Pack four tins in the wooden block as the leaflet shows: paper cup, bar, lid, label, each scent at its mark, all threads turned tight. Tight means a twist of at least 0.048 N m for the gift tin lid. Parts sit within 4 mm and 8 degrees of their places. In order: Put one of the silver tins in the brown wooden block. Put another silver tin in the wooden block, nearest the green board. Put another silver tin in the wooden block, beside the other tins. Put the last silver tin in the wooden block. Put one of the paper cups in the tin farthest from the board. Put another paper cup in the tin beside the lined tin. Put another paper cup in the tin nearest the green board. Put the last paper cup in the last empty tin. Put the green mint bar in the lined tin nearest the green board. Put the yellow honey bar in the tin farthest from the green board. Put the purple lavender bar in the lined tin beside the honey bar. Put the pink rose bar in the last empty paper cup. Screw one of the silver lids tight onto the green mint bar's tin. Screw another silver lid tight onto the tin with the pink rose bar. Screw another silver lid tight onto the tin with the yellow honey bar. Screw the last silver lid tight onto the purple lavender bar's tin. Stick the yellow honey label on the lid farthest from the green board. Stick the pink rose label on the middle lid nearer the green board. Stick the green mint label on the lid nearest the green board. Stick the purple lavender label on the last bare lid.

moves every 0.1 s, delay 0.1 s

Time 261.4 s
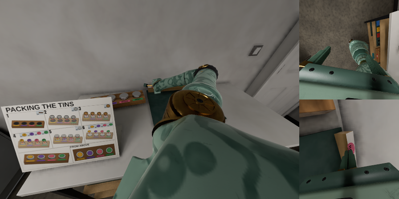C539 R508621439494559581481420557000e559551354 L399557184501600501534499594110e434506121 E430539

R500498499501500493500
hold
hold
hold
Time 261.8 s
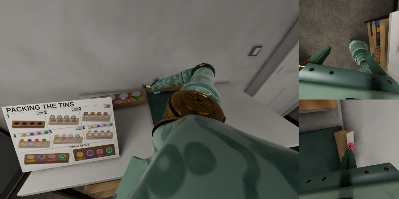C539 R508620439499558582475421556000e556550356 L399558184501600501534499594110e434506121 E430539

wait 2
R499482499
R494466496499499501500
R475464487496498503500
R453473478495498504500
